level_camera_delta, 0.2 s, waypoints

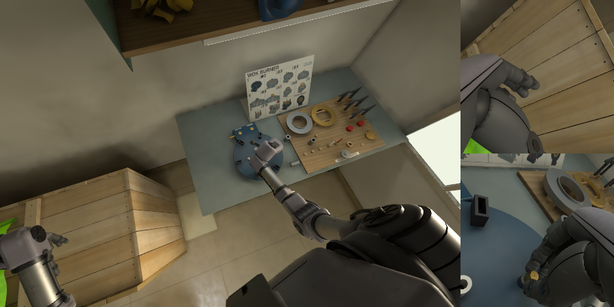R 220 879 363, 0 100 -1, 68 1 73, 4, tips 14 36 124, 21 58 125, 5 52 124, -12 43 56, -28 40 51. L -577 651 -118, 10 81 -57, 56 -52 -65, 96, tips 15 12 123, 26 -105 124, 5 -106 125, -16 -106 122, -40 -102 103. Base. Camera 943, 0 93 36, 100 0 0

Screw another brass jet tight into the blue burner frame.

R498500502501554499496t504513496i499491497m500499500r500500500l500500500 L500500501500500500500 B500500500
